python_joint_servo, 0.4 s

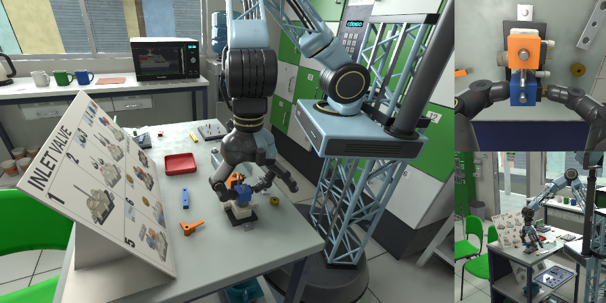R joints 1 44 67 119 -50 55 -109, 407 416 70, -4 -2 -100, -92 -39 4, 42, tips 0 -35 160, 30 114 166, 0 30 160, -30 114 166. Torso joints 491. Camera 445 834 427, 2 -86 -50, -100 -4 2
arm.servo_j([0.026, 0.777, 1.172, 2.083, -0.874, 0.956, -1.897])
arm.gripper.move(0.042)
arm.move_thumb(0.000, -0.035, 0.160)
arm.move_index(0.030, 0.114, 0.166)
arm.move_middle(0.000, 0.030, 0.160)
arm.move_ring(-0.030, 0.114, 0.166)
torso.move(0.491)

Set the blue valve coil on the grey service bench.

arm.servo_j([0.039, 0.761, 1.196, 2.077, -0.849, 0.975, -1.911])
arm.gripper.move(0.027)
arm.move_thumb(0.000, -0.030, 0.157)
arm.move_index(0.030, 0.100, 0.174)
arm.move_middle(0.000, 0.023, 0.157)
arm.move_ring(-0.030, 0.100, 0.174)
